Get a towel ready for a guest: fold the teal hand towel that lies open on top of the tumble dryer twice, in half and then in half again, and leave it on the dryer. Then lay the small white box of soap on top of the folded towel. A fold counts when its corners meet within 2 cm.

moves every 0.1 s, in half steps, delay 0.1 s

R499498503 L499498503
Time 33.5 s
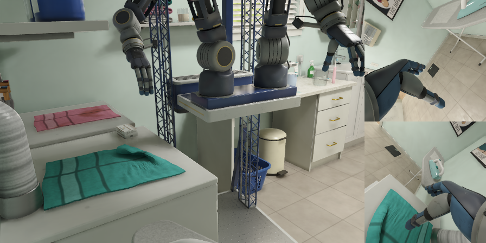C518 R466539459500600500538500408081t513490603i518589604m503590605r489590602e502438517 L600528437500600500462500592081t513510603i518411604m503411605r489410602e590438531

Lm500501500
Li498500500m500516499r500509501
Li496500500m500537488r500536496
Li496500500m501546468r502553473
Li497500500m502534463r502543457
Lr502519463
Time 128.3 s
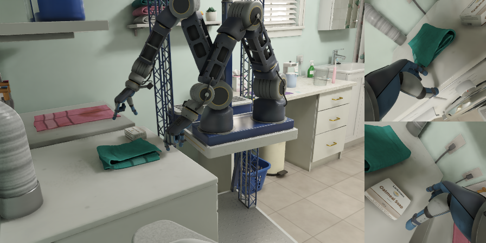C518 R430582536500600499418500442061t512490603i512589604m505537562r492534556e499475533 L483599489494599509583500556025t513487605i513434605m505463562r492466555e551488521

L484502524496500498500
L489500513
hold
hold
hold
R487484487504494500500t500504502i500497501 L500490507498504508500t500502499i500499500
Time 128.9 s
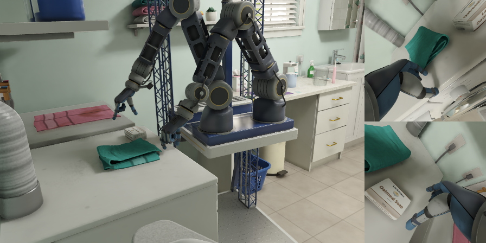C518 R430582536500600499418500442061t512490603i512589604m505537562r492534556e499475533 L480600492495600507583500556025t513487605i513434605m505463562r492466555e547488526

R477468470508486498500t500509503i500493502m500500498r500500498 L497482511494510518500t500503499i500497500e514492501
R477464462510480497500t500504501i500496501m500500501r500499500 L494480513493516523500t500503500e514494496
R484472463510478494500t500504501i500497501m500500501r500499500 L489480513490518527500t500504500i500496500e511498491
R492478460512476493500t500507501i500494502m500500499r500500499 L485482514489520532500
R498482459513474494500t500503499i500495500m500500501r500501500 L480484514488522535500t500503500i500497500
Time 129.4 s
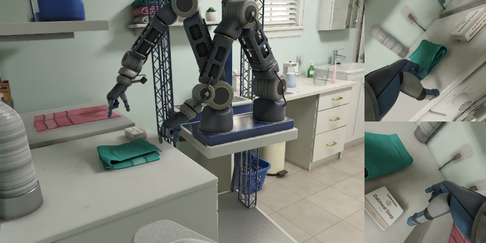C518 R426575527504600509430509429049t512498605i512582606m505537562r492533555e501475529 L477595495474597502588523543032t513491604i513430605m505463562r492466555e550487524

R503486458513470494500t500501499i500498499m500500501 L478488513488522535500
R506490456513468494500t500500499i500500499m500500501r500500501 L476490514488524538500t500503500i500497500
R511492456515468493500t500503500i500497500 L473490514488524538500
R515496456515466491500m500500499 L472492512488524538500t500503500i500497500
R518498456516464492500t500504500i500496500 L471494510488524538500
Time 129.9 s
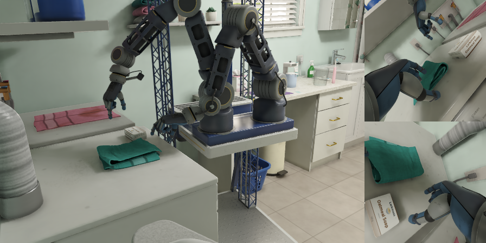C518 R428573515505597524454523414042t513502605i513576606m505537562r492534555e501475525 L469592498444583500581555519037t513495604i512426605m505463562r492466555e547494514

R521502454516464492500t500503500i500497500 L471496510488522535500t500502500i500498500
R524502455516464492500t500503500i500497500 L473498509489520532500e472548465
R527506456518462491500t500503500i500497500m500500501 L472500508490518530500
R531508458518462491500t500503500i500497500 L476504507492516526500
R533510459516462492500t500508500i500492500 L480504505494514520500
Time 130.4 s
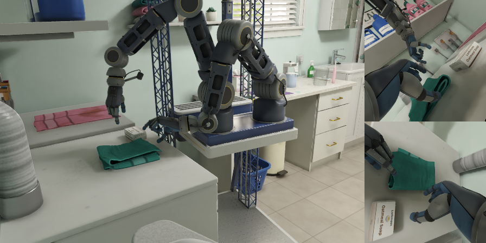C518 R435574503500591541488540409035t512507605i513572606m505537563r492534555e501476519 L461591500423564506564577500040t513497604i512424605m505463562r492466555e541507505

R536512459515462491500t500503500i500496500 L485504502495510515500
R536514459517464490500t500508500i500496500 L489506502496506509500
R537516461516464492500t500503500i500495500 L494504501499502505500
R539518465516464492500t500508500i500495500
R541520468516466492500t500504500i500494500
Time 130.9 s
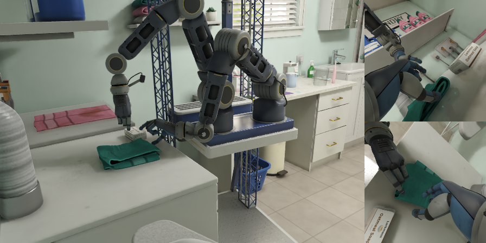C518 R444578493491584553522554418023t513515605i513563606m505537563r492534556e501477513 L458592500418557508557582495040t513497604i512424605m505463562r492466555e538512502

R540520469515468493500t500504500i500494500
R539520472513470494500i500496499
R541520475512472493500t501507498i501492498m500500498r500500499
R540522478512474493500t500502499i500497499m500500499r499500500
R538522482511476496500t500505499i500495499m500500499r500500499
